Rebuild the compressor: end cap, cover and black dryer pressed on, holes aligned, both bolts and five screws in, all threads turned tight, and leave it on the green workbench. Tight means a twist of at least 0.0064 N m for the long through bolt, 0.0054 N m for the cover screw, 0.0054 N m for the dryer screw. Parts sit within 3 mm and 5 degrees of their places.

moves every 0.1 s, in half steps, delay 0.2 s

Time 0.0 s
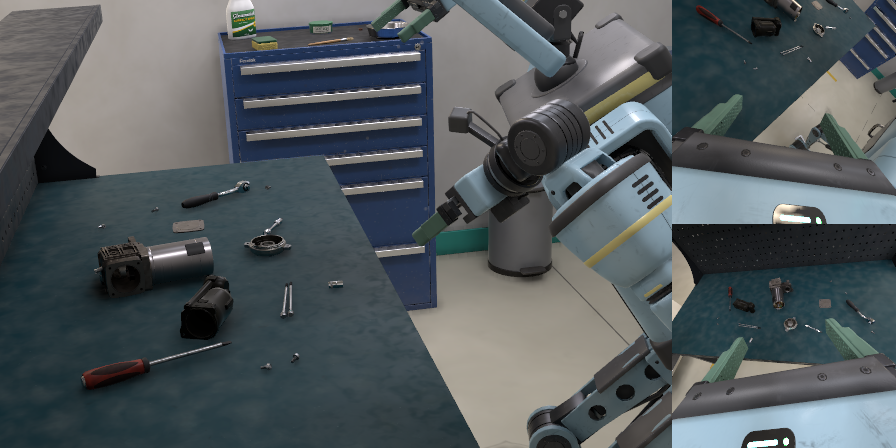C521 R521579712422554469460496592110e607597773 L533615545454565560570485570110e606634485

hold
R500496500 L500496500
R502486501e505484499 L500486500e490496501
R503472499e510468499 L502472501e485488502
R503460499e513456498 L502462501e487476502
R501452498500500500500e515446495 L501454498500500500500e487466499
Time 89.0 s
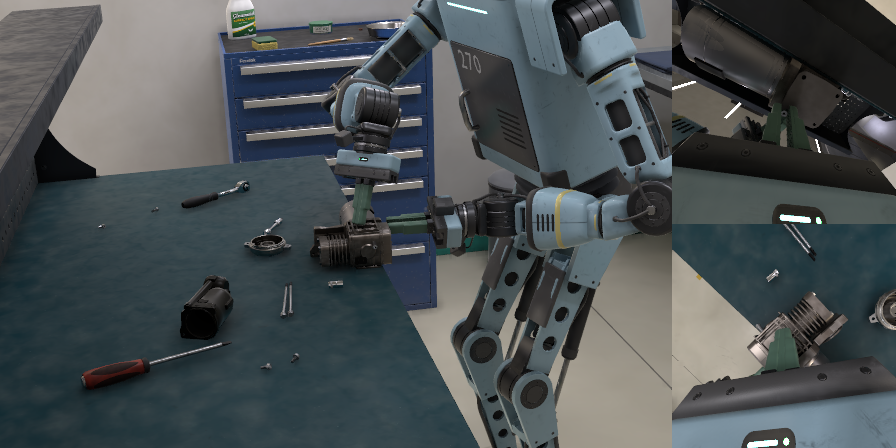C521 R503660669481590461410500544000e500625764 L517664678401499490510516402009e633647641

L498502499385500485500
L498502499385498485500e501502505
L498500499387498486500
L498500499387500486500
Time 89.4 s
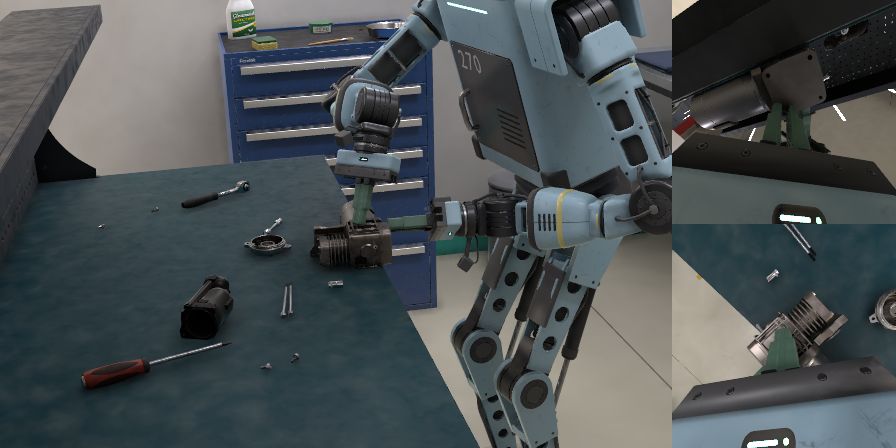C521 R503660669481590461410500544000e500625764 L517664679401499490508435425009e635647644

L499500497385500485500
L499500497384498487500
L499500497386498488500
L499500497387500486500
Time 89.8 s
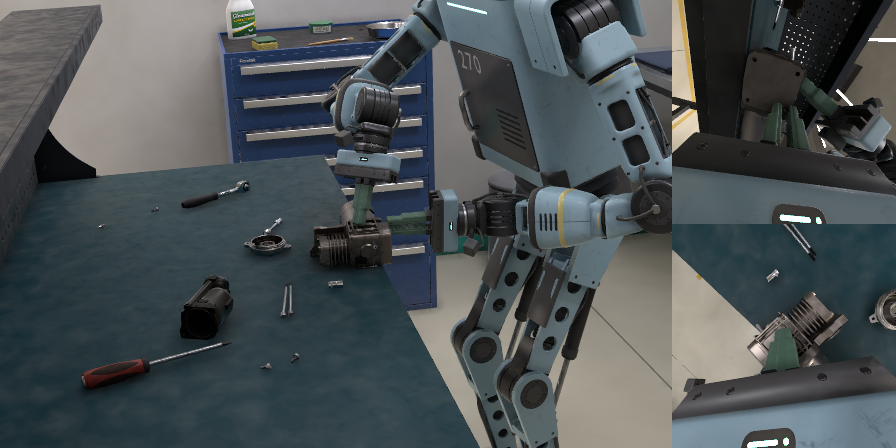C521 R503660669481590461410500544000e500625764 L517664679401500490499401512009e636647646

L499500497385500485500
L499500497384500487500
L499500497386500488500
L498500499387500486500
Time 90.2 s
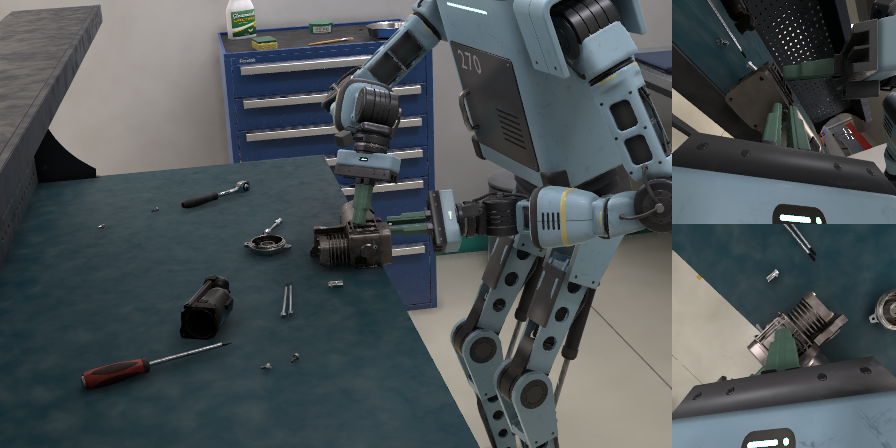C521 R503660669481590461410500544000e500625764 L517664679401500489491445583008e638648649

L498500499385500485500
L498500499384500487500
L498500499387500486500
L498500499387500486500
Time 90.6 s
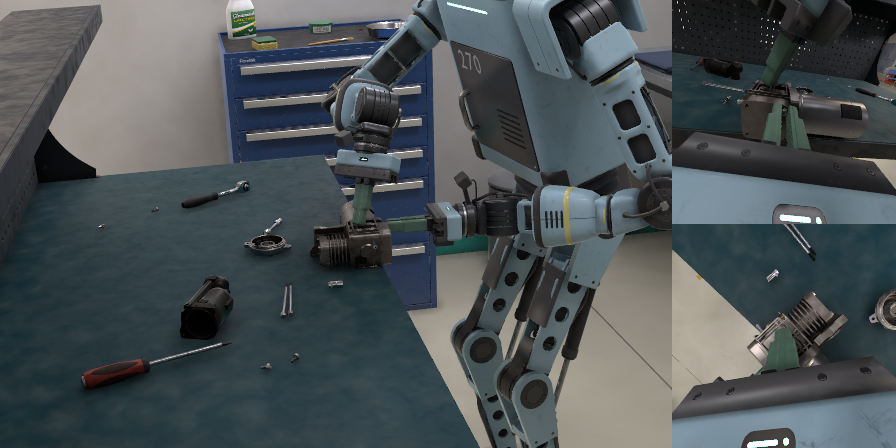C521 R503660669481590461410500544000e500625764 L517664678401500489490519598008e640648653

L500500500402500488510
L500500500482500499500
L498500499567500509500
L499502497606500514500
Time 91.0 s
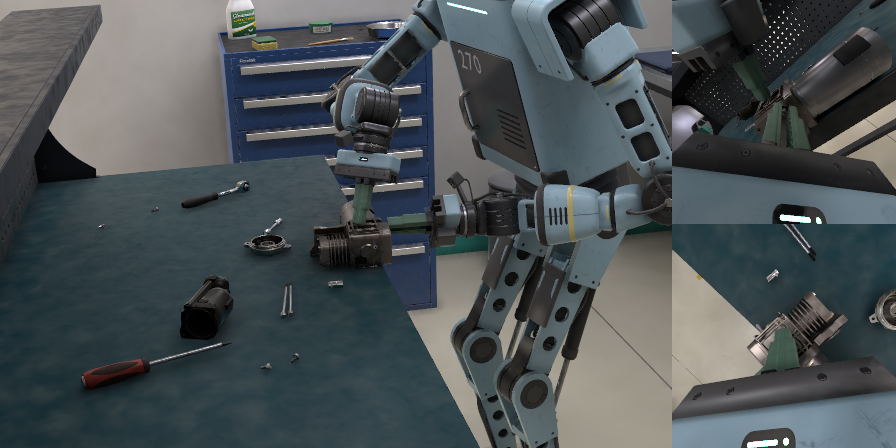C521 R503660669481590461410500544000e500625764 L517664679401500489494585552018e642648660

L498502499615500515500
L498502499615502515500
L498500499613502514500
L498500499613500514500
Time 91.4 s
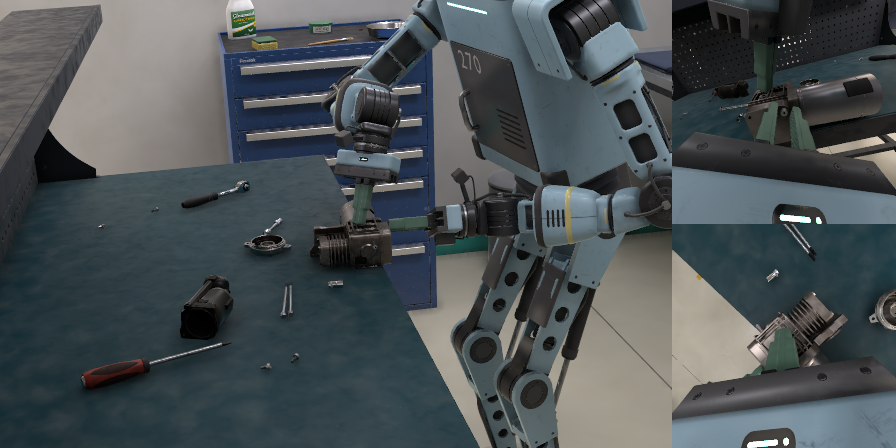C521 R503660669481590461410500544000e500625764 L517664678401499489489523597018e639648652

L498500499615500515500
L498502499615500515500
L498502499613500514500
L498502499613502514500
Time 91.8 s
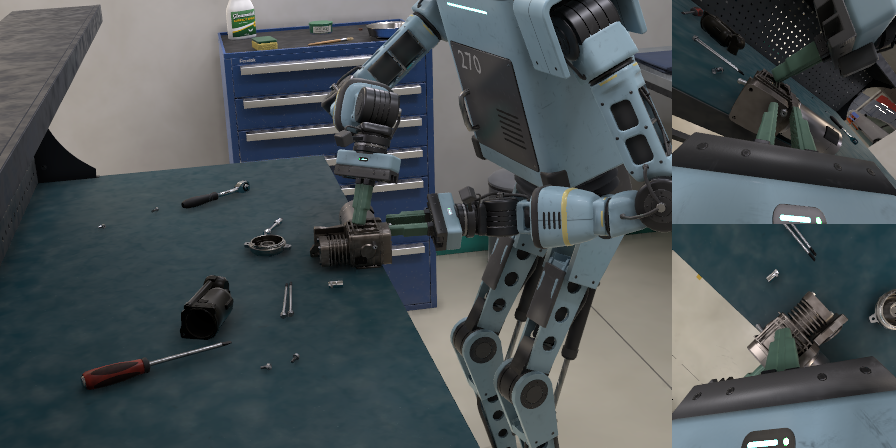C521 R503660669481590461410500544000e500625764 L517664678401499489492440580018e637648648

L498500499615502515500
L498500499615500515500
L497500498613500514500
L498502499613502514500
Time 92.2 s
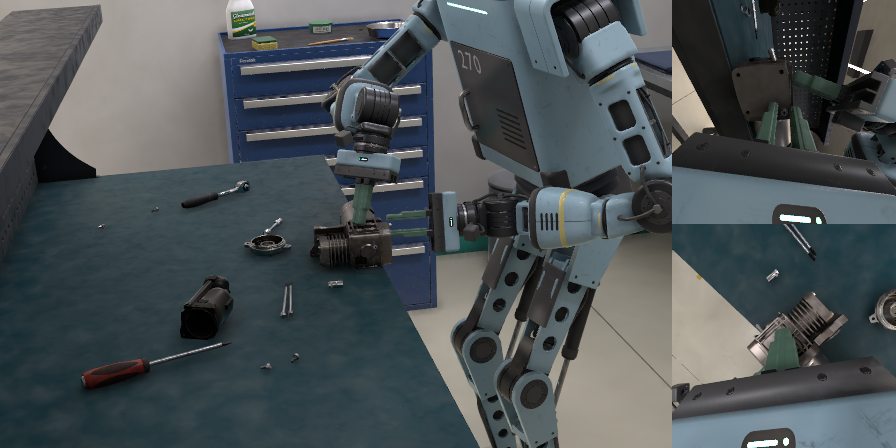C521 R503660669481590461410500544000e500625764 L517664678401499489500400506018e636647645

L498500499615502515500
L498502499615500515500
L498500499615500515500
L498500499615502515500
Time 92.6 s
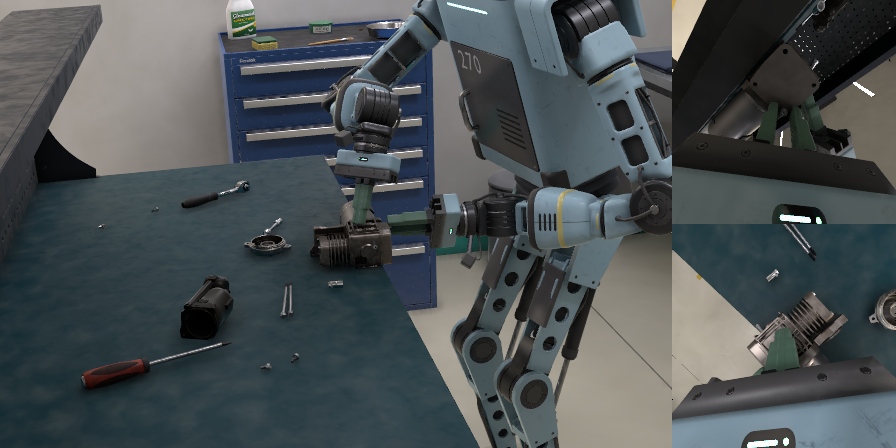C521 R503660669481590461410500544000e500625764 L517664678401499490507424436018e635647643

L498500499613502514500
L498502499613502514500e491500488
L498502499607500512500
L497502498568500508500
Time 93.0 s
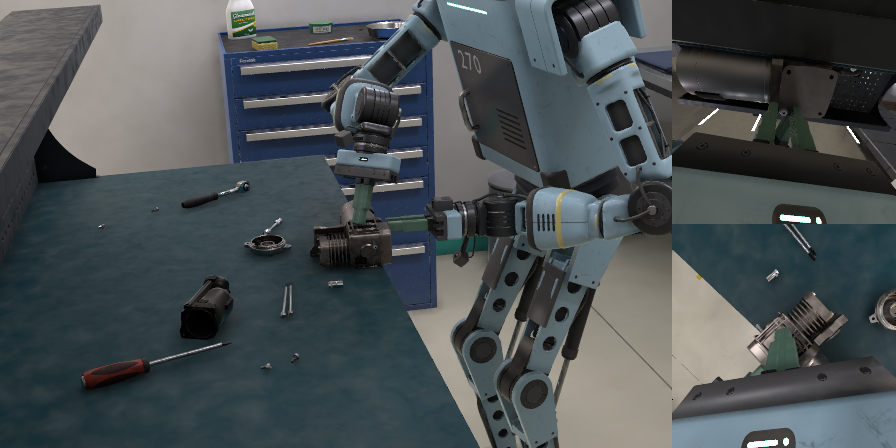C521 R503660669481590461410500544000e500625764 L517664679401499490510511401018e633647641

hold
hold
hold
L498500499452500495481
